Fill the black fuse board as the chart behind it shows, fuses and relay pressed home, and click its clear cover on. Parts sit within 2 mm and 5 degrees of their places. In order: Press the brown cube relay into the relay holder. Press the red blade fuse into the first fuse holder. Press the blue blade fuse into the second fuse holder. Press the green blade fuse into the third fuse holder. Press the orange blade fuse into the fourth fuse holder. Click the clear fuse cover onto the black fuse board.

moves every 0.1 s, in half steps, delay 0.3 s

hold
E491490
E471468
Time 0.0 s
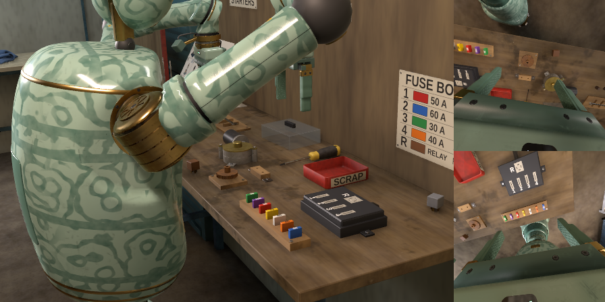C519 R528576549500600500534500406110e533523476 L483588623501600500467501594110e420544658

E449444
E440435
E452448
hold
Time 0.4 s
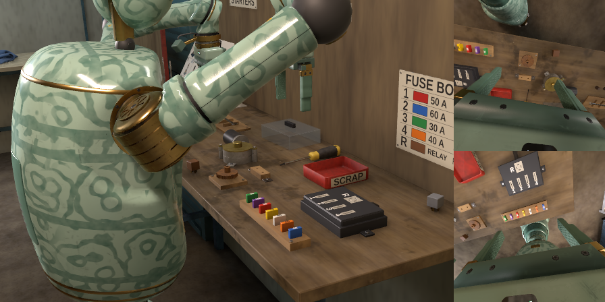C519 R528576549500600500534500406110e533523476 L483588623501600500467501594110e420544658

hold
hold
hold
hold
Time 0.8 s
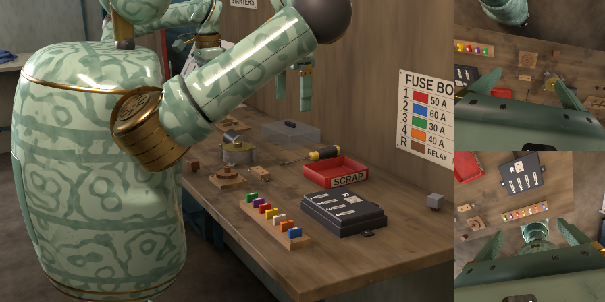C519 R528577549500600500534500406110e533523476 L483588623501600500467501594110e420544658

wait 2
B502503501
B505511502
R500500503 L500500503 B510522503
B514531504
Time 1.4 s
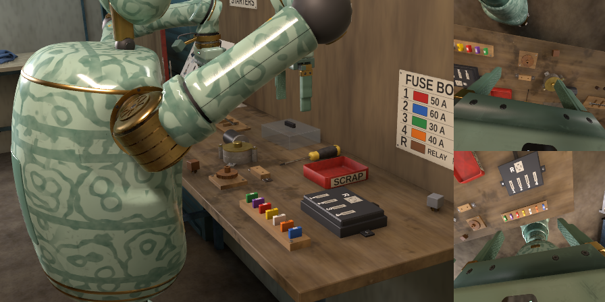C519 R528576549500600500534500406110e533523476 L483588623501600500467501594110e420544658

B518539506
B522546507
B524551507
B525554508
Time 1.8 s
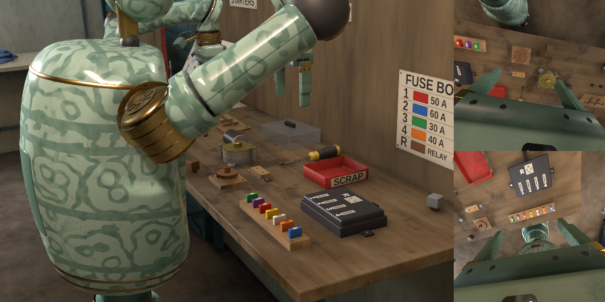C519 R529577562500600500535500406110e534523487 L483588635501600500466500594110e420544667

B525555508
B524553508
B523550508
B521545507
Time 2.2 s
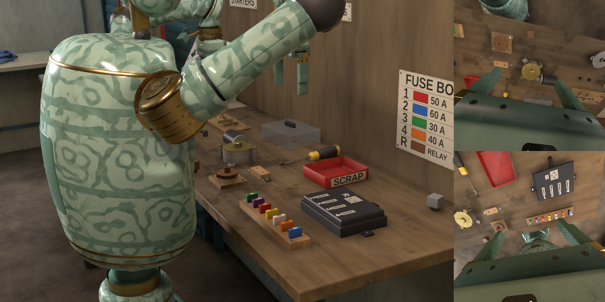C519 R531577589500600500537500407110e537523513 L483588661501600500464501593110e419544691

B518539506
B514530504
B510521503
B505511502
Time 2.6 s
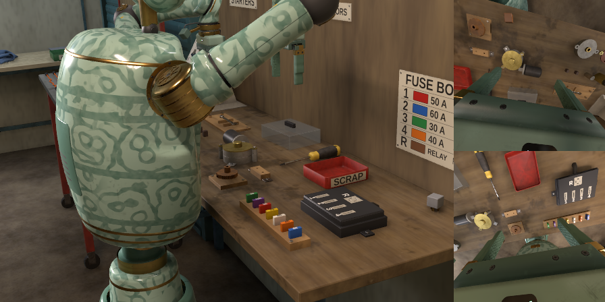C519 R531577615500600500539499408110e540523539 L482588686501600499462501592110e417544714

hold
hold
L498498496
hold
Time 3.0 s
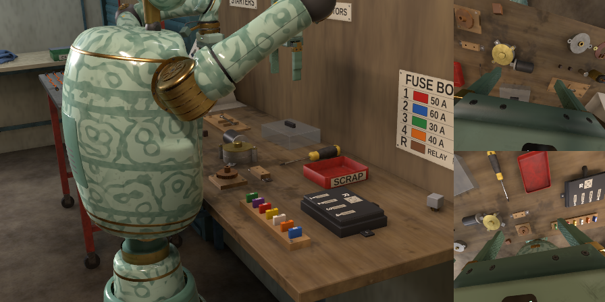C519 R531577624500600499540499408110e541523551 L482588695501600499461501592110e416544725

hold
hold
hold
L523508507500516500493e520504504
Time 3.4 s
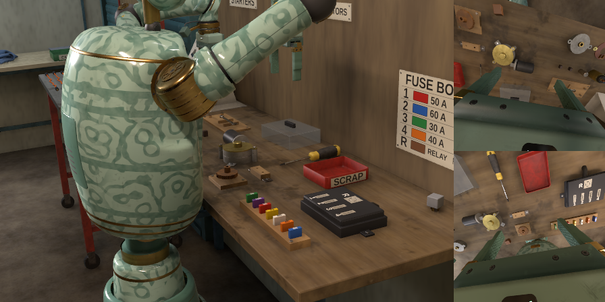C519 R531577623500600500540500408110e541523551 L481588694501600500461501592110e416544725

L548520517500532500481e540500505
L570530525500548500500e560498503
L586534528500560500488
L592538530500564500500
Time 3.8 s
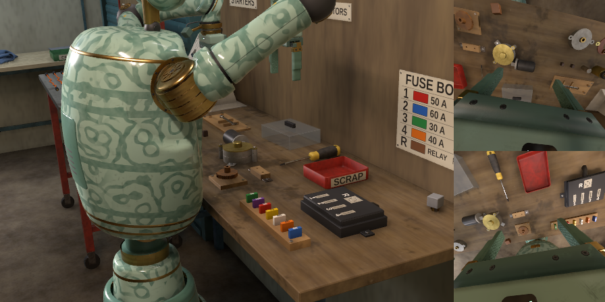C519 R531576623501600500540500408110e541524551 L485589695500600499468501595092e418544725

L596538531500564497487
L596538531500564497500
L594538532501564498488
L595538533501564498500
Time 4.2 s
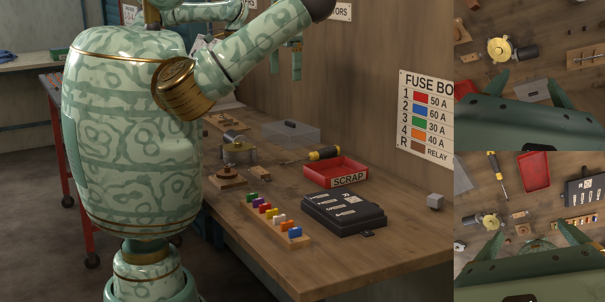C519 R531577623500600500540500408110e541523551 L503597702499600499512501599067e433544726

L595538533500566497488
L594542532500566497500
L588546529501562498494
L572560524503550497500
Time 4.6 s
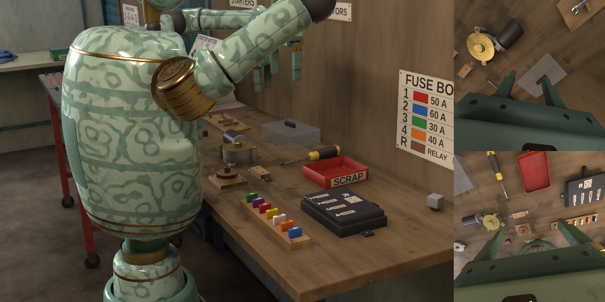C519 R531577623501600500540500408110e541523551 L524605709499600499556501583043e451549723

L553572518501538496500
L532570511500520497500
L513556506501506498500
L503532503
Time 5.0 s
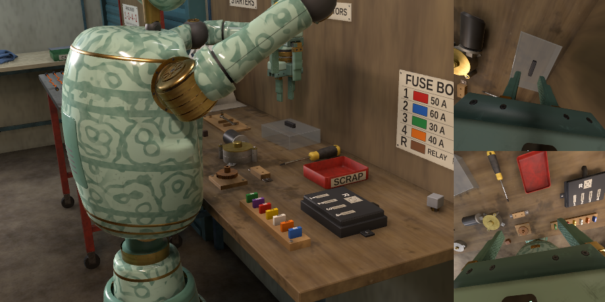C519 R531577623500600500540500408110e541523551 L541617714499600500585501553036e468558717

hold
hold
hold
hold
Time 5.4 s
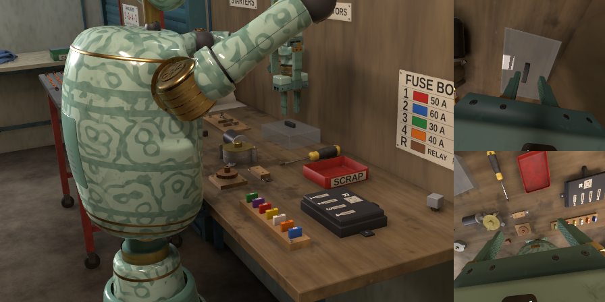C519 R531577623500600500540500408110e541523551 L544627716499600500588501548036e472566715

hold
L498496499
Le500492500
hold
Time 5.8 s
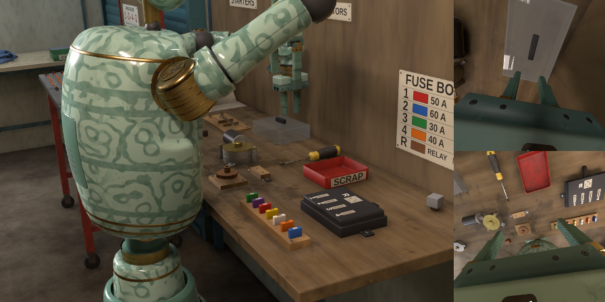C519 R531577623500600500540500408110e541523551 L544627716500600500588500548036e472566715

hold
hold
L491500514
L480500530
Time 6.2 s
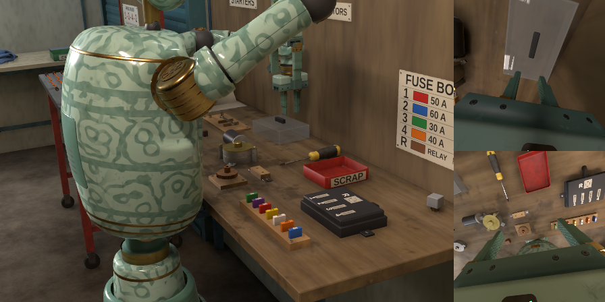C519 R531577623500600500540500408110e541523551 L544627716500600500588500548036e472565715

L469500547
L463504553
L471522541
L485540521
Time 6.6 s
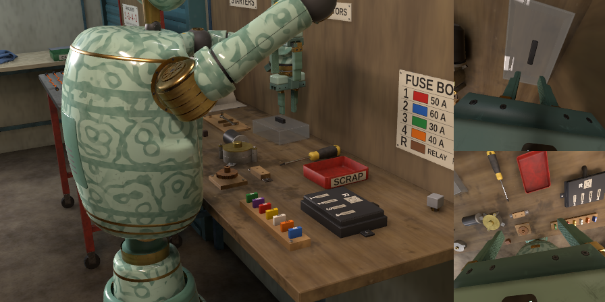C519 R531577623500600500540500408110e541523551 L541627720500600500588500548036e470565716

L495540509
L499530502
L500520500
L498512499
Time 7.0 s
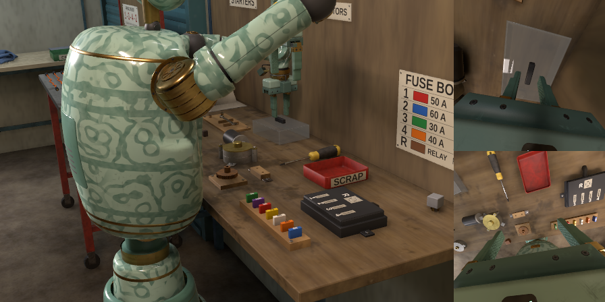C519 R531577623500600500540500408110e541523551 L536633728500600500588500548036e465568719

hold
hold
L500500500500500500464
hold
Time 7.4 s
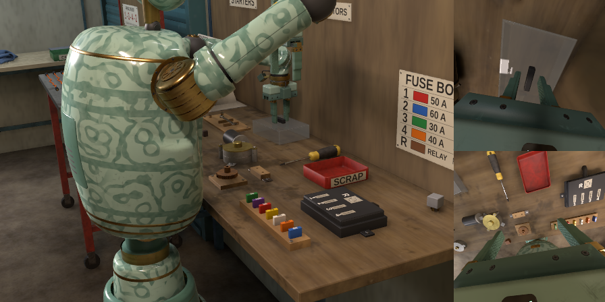C519 R531577623500600500540500408110e541523551 L536637728500600500588500548036e466570719

hold
hold
L498494499
L498474499
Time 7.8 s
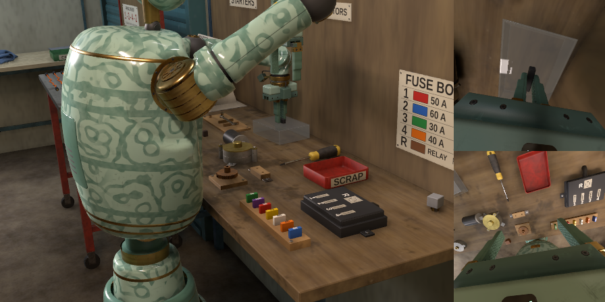C519 R531577623500600500540500408110e541523551 L537637728500600500588500548011e466571719

L498448499
L497424497e490458505
L490410494
L470416480500502500500
L447432463500504500500
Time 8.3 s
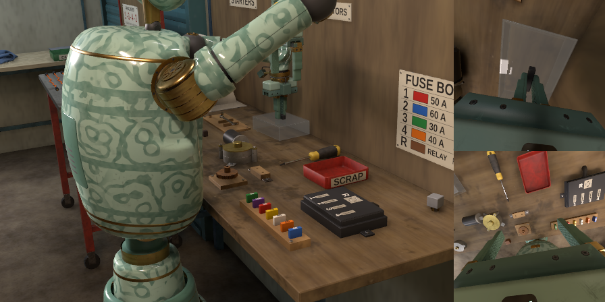C519 R531577623500600500540500408110e541523551 L537632728500600500588500548011e465568719

L429458451500506500500
L421478444499506502500
L418488442499506502500
L417490440499506502500
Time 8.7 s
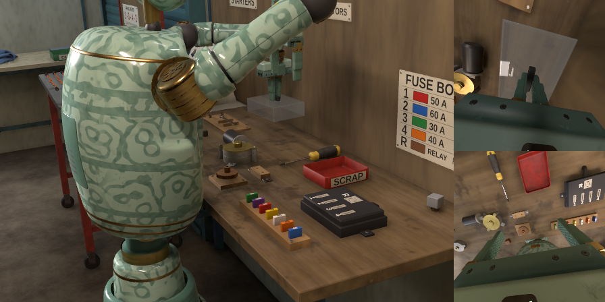C519 R531577623500600500540500408110e541523551 L531615724501600500588499547011e457559723

L417490440499506502500
L421490444499506502500
L436492454
L456494468499504502500
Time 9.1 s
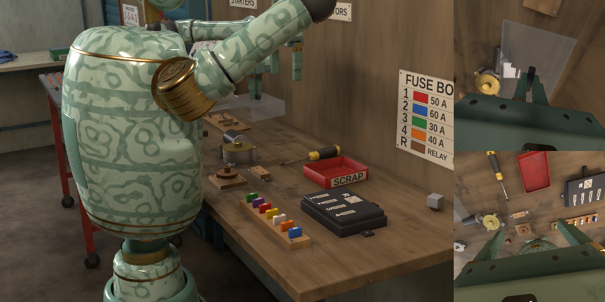C519 R531577623500600500540500408110e541523551 L514612711501600501591499543011e442557727

L476498482
hold
hold
hold
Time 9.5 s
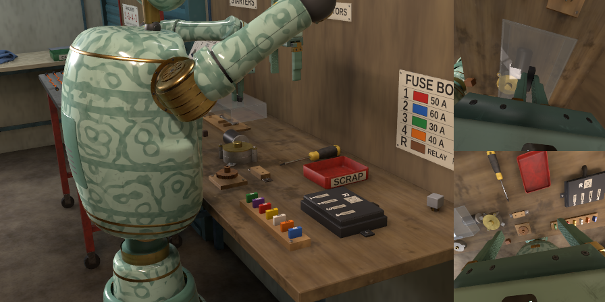C519 R531577623500600500540500408110e541523551 L500610702501600500592499539011e432557728

B497501500
B489505500
B479511500
L492496501 B469516499
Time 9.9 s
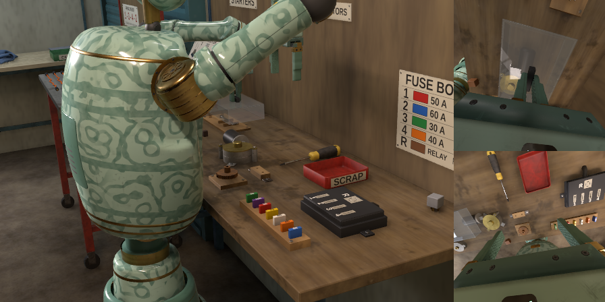C519 R531577623500600500540500408110e541523551 L499610701500600500592500539011e432557728

B462519499
B458520499
B459520499
B463518499
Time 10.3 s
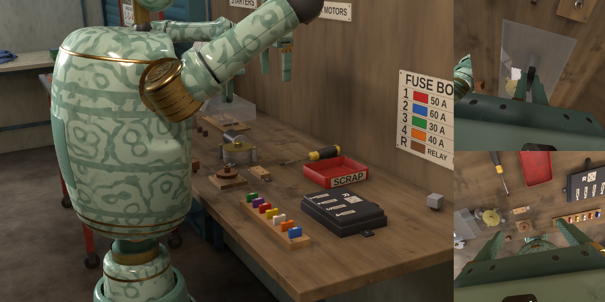C519 R523577624500600500540500408110e531523552 L490611702500600500592500539011e422557729

B470515500
B480510500
B491505500
hold
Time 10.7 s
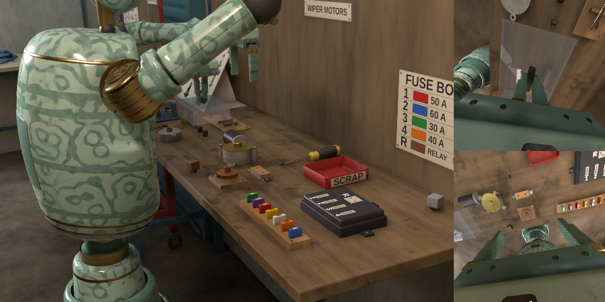C519 R502576625501600500539500408110e512523552 L470610703500600500592500539011e403557730

hold
hold
hold
R482518509500498500493
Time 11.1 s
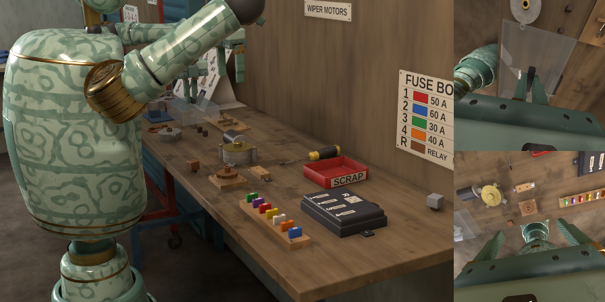C519 R496577625501600500539500408110e506523553 L464610703500600500592500539011e397558730

R471540520500496500480
R457558532500492500500
R445570540500490500488
R440576541500490500500
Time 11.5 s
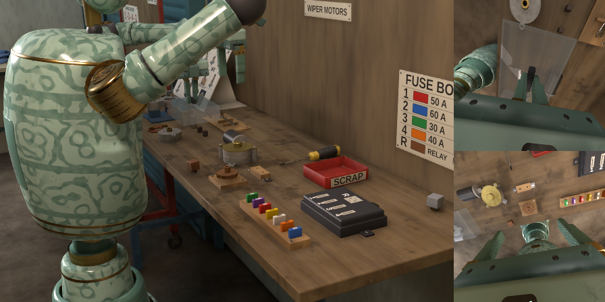C519 R495578626500600500540500408108e506524554 L464610703500600500592500539011e397557730

R441576539502490501488
R443578541502492501500
R443578541503492500487
R443578541503490500500
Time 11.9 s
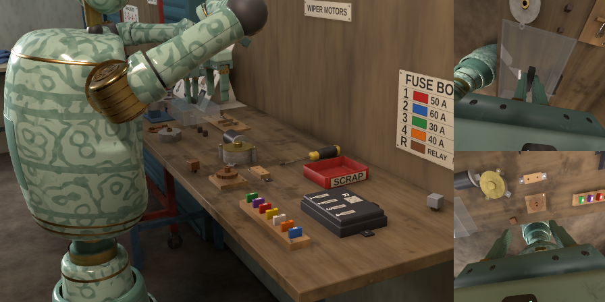C519 R485593634501600499546499411078e507531565 L465610703500600500592500539011e397557730

R446580536500490500495
R458588528500492500500
R471592520
R484578510502498501500
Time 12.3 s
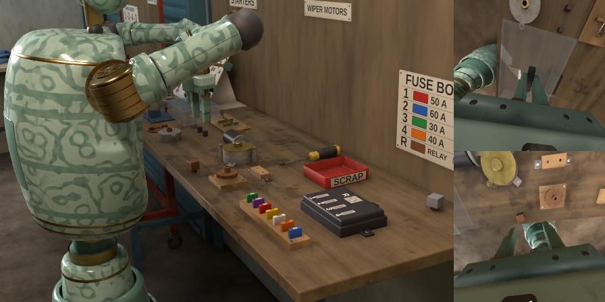C519 R472610643500600500552500415053e504541579 L465610703500600500592500539011e397557730

R493558505
R499530502
hold
hold
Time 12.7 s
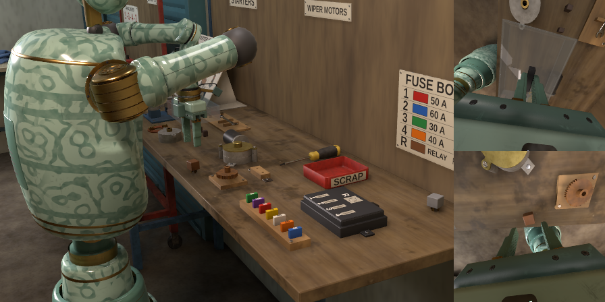C519 R466629648500600499555500417048e501552588 L465610703500600500592500539011e397557730

hold
R498500499
R498504499
R500528497500498500500
R501552496500496500500
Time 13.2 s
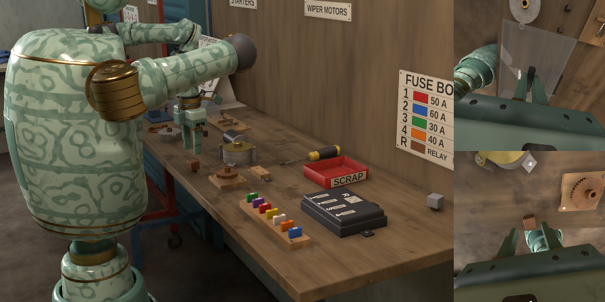C519 R465633648500600500555500417048e501555589 L465610703500600500592500539011e397557730

R500554497500496500500
R498542499
R500526500
R500514500
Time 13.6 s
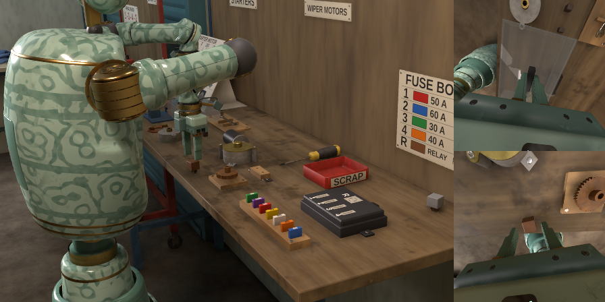C519 R466639648500600500557500418048e501559590 L465610703500600500592500539011e397557730

hold
R498500499
R498498499501500498460
R498498499501500498460
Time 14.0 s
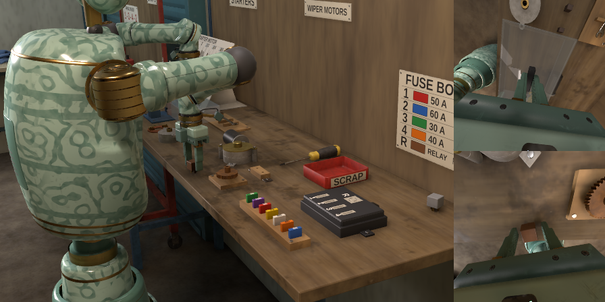C519 R466646648500600500557500418048e501563591 L465610703500600500592500539011e397557730

R498500499500500500461
R500500500
R500496500
R500476500
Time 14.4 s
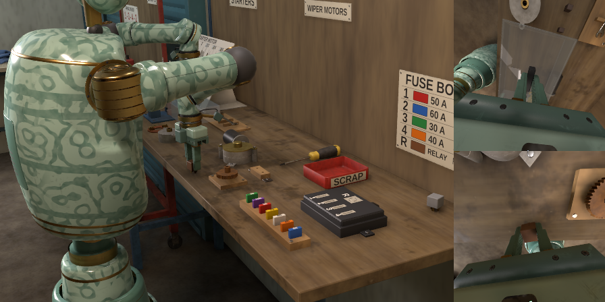C519 R465646648500600500557500418027e501563591 L465610703500600500592500539011e397557730

R501450498
R503426497
R508412496e508450481
R535418490500504500500
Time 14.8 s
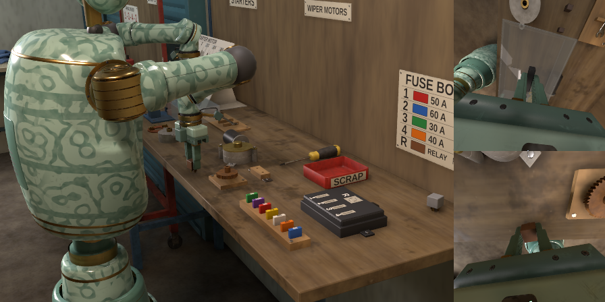C519 R466644648500600500557500418027e501561590 L465611703500600500592500539011e397558730

R559438482500506500500
R580462476500508500500
R588484472498508499500
R594494472497510500500
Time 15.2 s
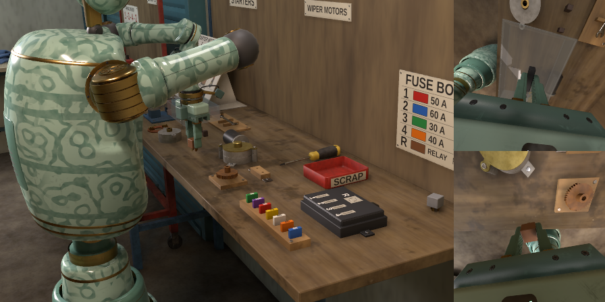C519 R469627647500600501556500417027e503551586 L464610703500600500592500539011e397558730

R594494472500510500500
R594494472500508500500
R594494472498508499500
R594494472498510499500
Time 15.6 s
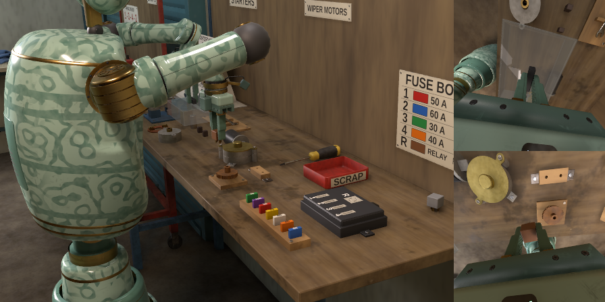C519 R488622641500600500551500414027e509548574 L465610703500600500592500539011e397558730

R594494472501510498500
R591494472501508498500
R587494474498508499500
R569494480498508499500
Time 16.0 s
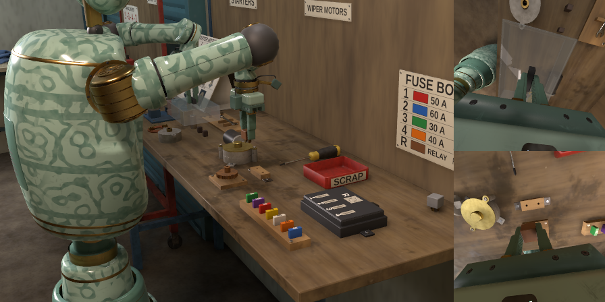C519 R509620636499600500545500411027e513547565 L465610703500600500592500539011e397558730

R546496486
R522498492
hold
hold
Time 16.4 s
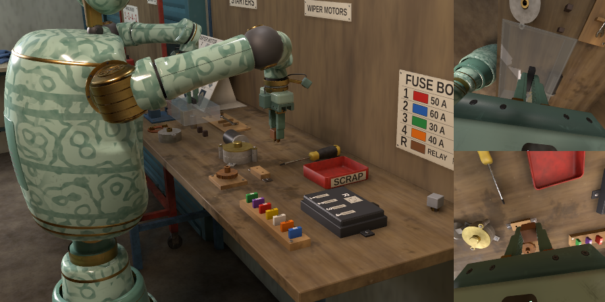C519 R527619630499600500539500408027e514548561 L465610703500600500592500539011e397558730

hold
hold
hold
R498498499
hold
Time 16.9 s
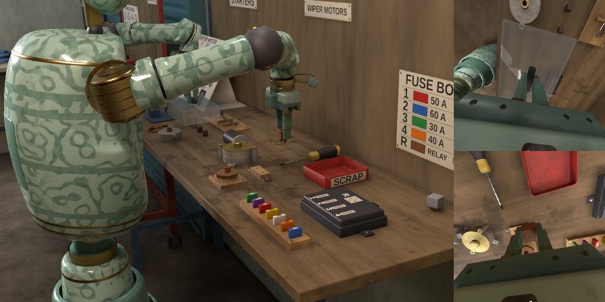C519 R530619629500600500539500408027e514548560 L465610703500600500592500539011e397558730

hold
B500499500
B501494500
B502484500
B502472500
B503461500
B504452500
B505444500
